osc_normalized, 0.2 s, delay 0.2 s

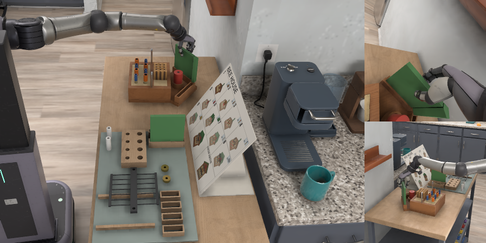R 218 -772 970, 1 -1 -100, 48 -88 1, 21, tips 13 23 104, 20 57 105, 5 56 105, -8 35 50. Base. Camera -1289 -403 1897, 74 -19 -65, -19 -98 6

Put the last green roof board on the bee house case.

[0.000, -0.001, 0.038, 0.000, 0.000, 0.000, 0.41, 0.000, 0.000, 0.000, 0.000, 0.000, 0.000, 0.000, 0.000, 0.000, 0.000, 0.000, 0.000, 0.000, 0.000, 0.000]
